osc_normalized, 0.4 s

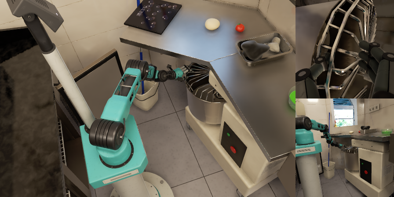R 553 481 689, 84 19 -50, 49 13 86, 44, tips 0 -29 121, 19 30 123, 0 30 123, -19 30 123. Camera 154 -626 2077, 6 59 -80, 95 -28 -14

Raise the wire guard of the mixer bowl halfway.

[0.012, -0.008, 0.009, 0.013, 0.001, 0.000, 0.09, 0.000, -0.013, 0.007, 0.000, 0.000, 0.000, 0.000, 0.000, 0.000, 0.000, 0.000, 0.000]
